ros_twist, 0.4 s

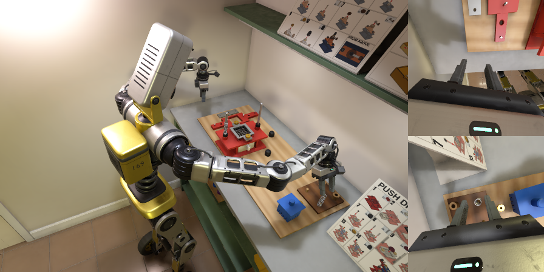R 533 -522 129, -10 -41 -91, -97 24 0, 38. L 509 280 183, 0 0 -100, -50 -87 0, 42. Base. Camera -258 -700 987, 46 59 -66, 79 -62 0

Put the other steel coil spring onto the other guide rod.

right_twist: {linear: {x: -0.004, y: 0.003, z: -0.027}, angular: {x: 0.00, y: 0.00, z: 0.00}}
right_gripper: {position: 0.038}
left_twist: {linear: {x: 0.000, y: 0.000, z: 0.000}, angular: {x: 0.00, y: 0.00, z: 0.00}}
left_gripper: {position: 0.042}
cmd_vel: {linear: {x: 0.000, y: 0.000}, angular: {z: 0.000}}
